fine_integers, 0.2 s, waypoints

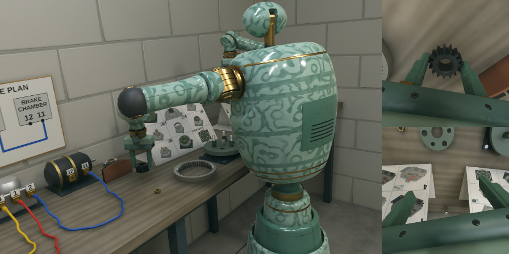R 507 -165 302, 0 0 -100, -50 87 0, 110. L 344 453 71, 2 0 -100, 68 73 1, 54. Base. Camera -778 899 557, 82 -50 -28, -54 -83 -9
50731,-16476,30224,-8139,30339,-12,11000,34435,45301,7067,11500,29066,123,5382,0,0,0

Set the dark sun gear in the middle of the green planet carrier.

50735,-16494,30221,-8139,30332,-4,11000,34220,39935,8420,11516,29056,38,4353,-2,3,1
